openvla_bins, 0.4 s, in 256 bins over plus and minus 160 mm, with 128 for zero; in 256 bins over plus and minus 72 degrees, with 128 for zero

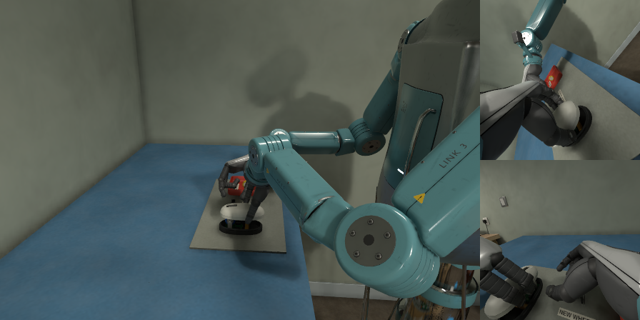R -18 91 845, -14 85 -51, -99 -15 3, 21, tips 15 22 124, 15 72 125, 7 43 73. L 23 123 769, -28 88 38, -6 38 -92, 51, tips 15 -13 124, 24 -78 125, 6 -80 125. Base. Camera 432, 0 -94 -33

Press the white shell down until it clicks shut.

129 122 140 128 128 128 54 128 128 128 128 128 128 128 128 128 125 138 133 128 128 128 95 128 128 128 128 128 128 128 128 128 128 128 128
